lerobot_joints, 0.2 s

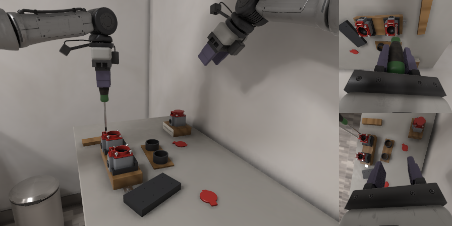R joints -19 37 -16 132 50 -62 -34, 294 -176 346, 29 60 -74, 91 -42 1, 50. L joints -26 7 -24 127 -4 -101 146, 198 130 258, 0 -1 -100, 85 53 -1, 29. Torso joints 692. Base. Camera -353 -271 372, 91 30 -30, 33 -94 4
{"right_j1.pos": -19.2, "right_j2.pos": 37.4, "right_j3.pos": -15.8, "right_j4.pos": 131.9, "right_j5.pos": 49.8, "right_j6.pos": -62.4, "right_j7.pos": -34.0, "right_grip.pos": 53, "left_j1.pos": -26.2, "left_j2.pos": 6.6, "left_j3.pos": -24.0, "left_j4.pos": 127.2, "left_j5.pos": -4.3, "left_j6.pos": -100.6, "left_j7.pos": 145.7, "left_grip.pos": 31, "t1.pos": 691.5, "forward.pos": 0.0, "left.pos": 0.0, "turn_left.pos": 0.0}

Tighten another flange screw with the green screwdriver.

{"right_j1.pos": -19.3, "right_j2.pos": 37.4, "right_j3.pos": -15.8, "right_j4.pos": 131.9, "right_j5.pos": 49.8, "right_j6.pos": -62.4, "right_j7.pos": -34.0, "right_grip.pos": 53, "left_j1.pos": -26.8, "left_j2.pos": 5.2, "left_j3.pos": -23.1, "left_j4.pos": 127.4, "left_j5.pos": -5.6, "left_j6.pos": -100.1, "left_j7.pos": 148.0, "left_grip.pos": 0, "t1.pos": 691.5, "forward.pos": -0.1, "left.pos": -0.2, "turn_left.pos": 0.0}
